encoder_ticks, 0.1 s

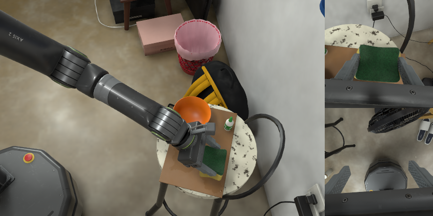R joints 57 -19 62 -5 -116 25, 599 35 936, 0 0 -100, 0 -100 0, 110. L joints 16 28 69 10 -48 -154, 612 492 731, 60 28 -75, 42 -91 0, 71. Torso joints 716. Camera 707 150 1588, -31 39 -87, 79 62 -1
2696,1834,2749,1988,729,2333,110,2231,2364,2831,2166,1498,295,71,716

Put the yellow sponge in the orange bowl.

2696,1834,2749,1988,728,2333,110,2279,2331,2737,2149,1550,269,70,716
